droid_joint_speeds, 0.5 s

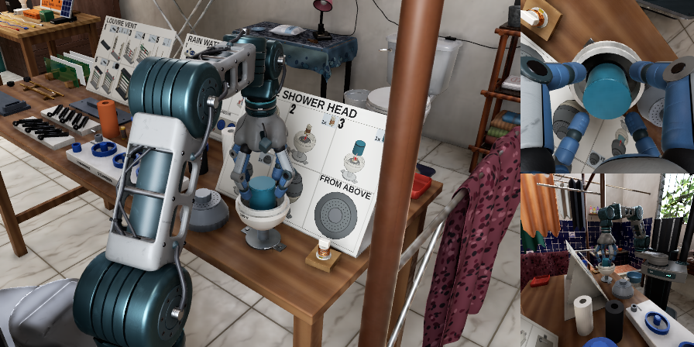R joints 105 -95 27 77 0 77 -71, 445 -239 929, 0 0 -100, 49 87 0, 73, tips 0 -45 158, 47 0 158, 0 46 157, -47 0 158. Torso joints 494. Base. Camera -383 -409 1446, 84 18 -51, 20 -98 -2

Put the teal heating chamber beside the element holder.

[0.01, -0.01, 0.01, 0.03, 0.00, -0.04, 0.00, 0.77, 0.000, 0.032, -0.007, -0.042, 0.000, -0.011, 0.000, -0.039, -0.010, 0.040, 0.000, -0.011, 0.000, 0.000, 0.000, 0.000]
